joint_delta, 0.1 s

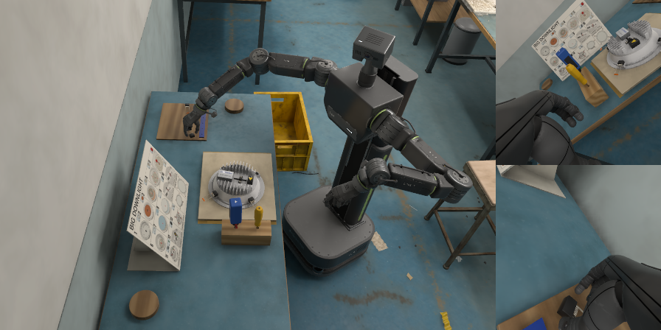R joints 83 58 -107 64 90 -31 11, 626 -447 19, 0 1 -100, 100 -2 0, 21, tips 13 16 104, 13 63 105, 6 37 62, -8 34 55, -18 33 50. L joints 123 93 -108 126 92 -67 10, 418 329 230, 0 0 -100, -91 42 1, 53, tips 13 -7 104, 20 -72 105, 5 -72 105, -9 -34 55, -18 -32 50. Torso joints 688. Base. Camera 1214 919 1410, -38 -56 -74, -86 51 5

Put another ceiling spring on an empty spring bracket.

R488494502490503510496500t500500500i500500500m500500500r500500500l500500500 L500500500500500500500501t500501500i500500500m500500500r500500499l501500499 B500500500
